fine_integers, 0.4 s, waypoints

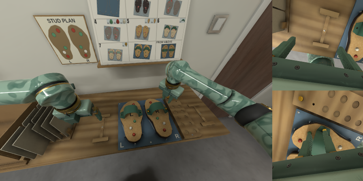R 534 -181 107, 11 -5 -99, -74 -67 -5, 28. L 385 222 139, 14 1 -99, 14 -99 1, 110. Base. Head 0 43. Camera 176 0 507, 74 0 -68, 0 -100 0
53432,-18058,10659,28664,-12705,1883,2800,38548,22159,13875,-31250,-2289,-2258,10966,0,0,0,-4,7425

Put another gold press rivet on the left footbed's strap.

59773,-22773,7392,30665,-5032,3441,2800,38566,22163,13835,-31243,-2291,-2249,11000,-5,-15,-1,-24,7432
